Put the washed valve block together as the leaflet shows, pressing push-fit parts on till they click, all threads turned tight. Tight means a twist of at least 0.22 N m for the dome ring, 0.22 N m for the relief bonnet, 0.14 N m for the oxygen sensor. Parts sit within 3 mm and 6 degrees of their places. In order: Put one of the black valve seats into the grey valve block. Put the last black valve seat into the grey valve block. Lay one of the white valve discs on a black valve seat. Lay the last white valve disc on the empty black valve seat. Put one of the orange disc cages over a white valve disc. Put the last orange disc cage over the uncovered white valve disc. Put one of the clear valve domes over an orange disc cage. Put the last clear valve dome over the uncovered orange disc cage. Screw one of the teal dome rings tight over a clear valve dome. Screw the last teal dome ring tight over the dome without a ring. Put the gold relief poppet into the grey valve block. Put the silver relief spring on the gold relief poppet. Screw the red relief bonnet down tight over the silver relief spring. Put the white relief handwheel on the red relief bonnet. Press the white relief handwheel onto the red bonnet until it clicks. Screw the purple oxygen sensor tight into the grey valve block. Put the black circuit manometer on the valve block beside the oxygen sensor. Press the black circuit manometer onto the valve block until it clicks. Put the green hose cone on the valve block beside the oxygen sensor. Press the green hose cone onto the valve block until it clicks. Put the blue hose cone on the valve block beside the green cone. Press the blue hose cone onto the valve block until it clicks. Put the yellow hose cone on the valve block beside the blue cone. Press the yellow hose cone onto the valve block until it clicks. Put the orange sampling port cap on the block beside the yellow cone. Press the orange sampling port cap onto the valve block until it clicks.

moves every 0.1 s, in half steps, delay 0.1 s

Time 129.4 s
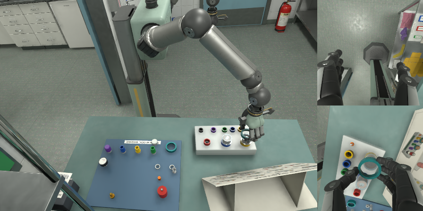C545 R575705392500600500536500407049t500465645i523524647m500532646r477522647e520584428 L563677570499600500485500401126t500576645i523426647m500426647r477426647e553585641

hold
hold
hold
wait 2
R497498499503500501500
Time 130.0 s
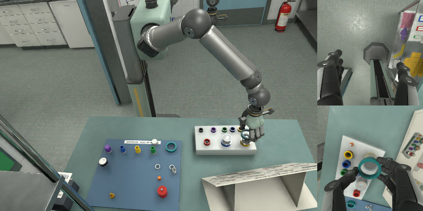C545 R575705392500600500536500407049t500465645i523524647m500532646r477522647e520584428 L563677570499600500485500401126t500576645i523426647m500426647r477426647e553585641

R499502498505500502500
R501506497505500502500
R501506497
R498508501
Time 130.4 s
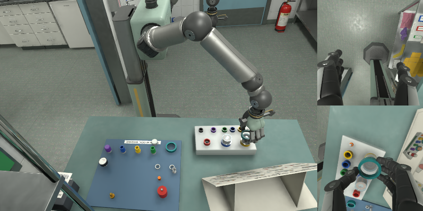C545 R575706392499600503536503407049t500465645i523524647m500532646r477522647e521586427 L563677570499600500485500401126t500576645i523426647m500426647r477426647e553585641

R497508504
R499508503
R498508501
R498508501
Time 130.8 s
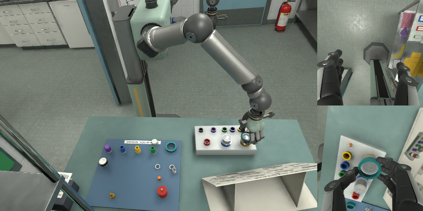C545 R576709391499600503536504407049t500465645i523524647m500532646r477522647e521588427 L563677570499600500485500401126t500576645i523426647m500426647r477426647e553585641

R499510503
R499508503
R496508502
R496508502
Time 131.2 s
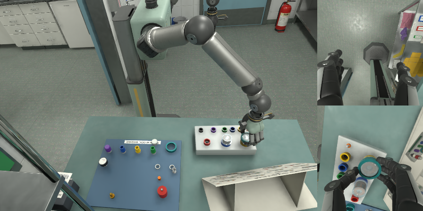C545 R576711391499600503536504407049t500465645i523524647m500532646r477522647e522589427 L563677570499600500485500401126t500576645i523426647m500426647r477426647e553585641

R498498501
hold
R498498501i500487497m500490498
hold
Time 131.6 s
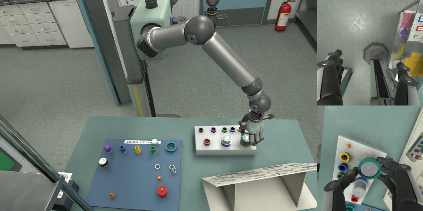C545 R576711391499600504536504407049t500465644i523524647m500532646r477522647e522589426 L563677571499600500485500401126t500576645i523426647m500426647r477426647e553585641

hold
hold
hold
R497500504
R497504504
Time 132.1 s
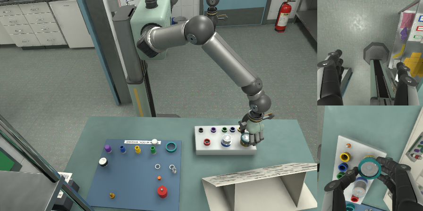C545 R576711391499600503536504407049t500465644i523524647m500532646r477522647e522589426 L563677570499600500485500401126t500576645i523426647m500426647r477426647e553585641

hold
R498506501
hold
hold
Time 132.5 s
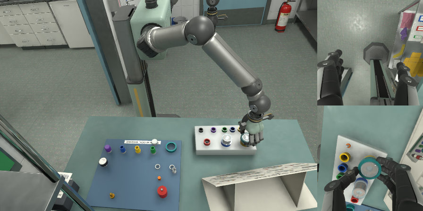C545 R576712391499600503536504407049t500465644i523524647m500532646r477522647e523590426 L563677570499600500485500401126t500576645i523426647m500426647r477426647e553585641

hold
hold
R497502504
R497506504
R496508502
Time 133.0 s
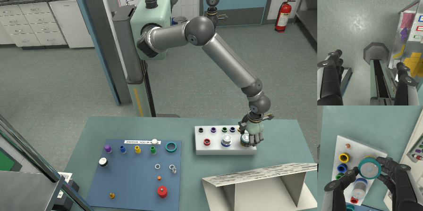C545 R576712391499600503536503407049t500465644i523524647m500532646r477522647e523590426 L563677570499600500485500401126t500576645i523426647m500426647r477426647e553585641

R498508501
R499508503
R497508504
R496508502
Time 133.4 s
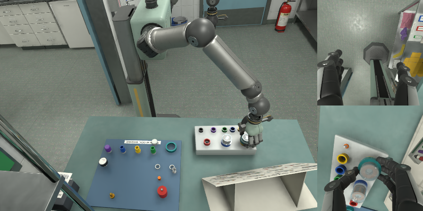C545 R575715392499600503536504407049t500465644i523524647m500532646r477522647e523592426 L563677570499600500485500401126t500576645i523426647m500426647r477426647e553585641

R499506503
R499498503
hold
hold
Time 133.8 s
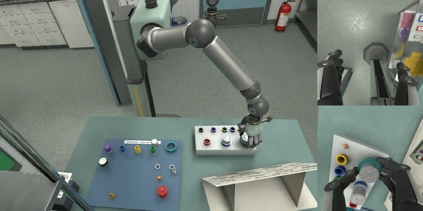C545 R575716392499600503536503407049t500465644i523523647m500532646r477522647e524592426 L563677571499600500485500401126t500576645i523426647m500426647r477426647e553585641

hold
hold
hold
R499498503500522500500
R499498503499548503500
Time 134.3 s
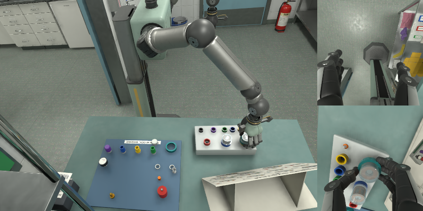C545 R575716392499600503534503406049t500465644i523523647m500532646r477522647e524592426 L563677570499600500485500401126t500576645i523426647m500426647r477426647e554585641

R499498503499574503500
R501498502499594503500e478524468
R501496502499602503500
R501496502499604503500
